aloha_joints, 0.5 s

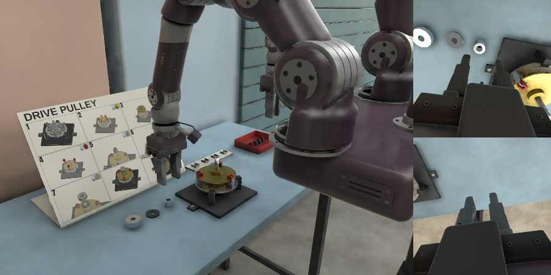R joints 3 10 37 109 1 24 -5, 373 -203 1036, 1 1 -100, 1 -100 -1, 25. L joints -2 39 30 91 1 20 1, 444 174 929, -1 -1 -100, 0 -100 1, 39. Torso joints 827. Base. Camera -162 676 1344, 64 -68 -36, -73 -68 0
[-0.037, 0.687, 0.519, 1.597, 0.021, 0.346, 0.021, 0.41, 0.053, 0.167, 0.641, 1.900, 0.016, 0.427, -0.079, 0.26, 0.827, 0.000, 0.000, 0.000]

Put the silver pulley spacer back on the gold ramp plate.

[-0.028, 0.739, 0.532, 1.563, -0.002, 0.306, 0.034, 0.41, 0.051, 0.169, 0.640, 1.899, 0.014, 0.428, -0.076, 0.26, 0.827, 0.000, 0.000, 0.000]
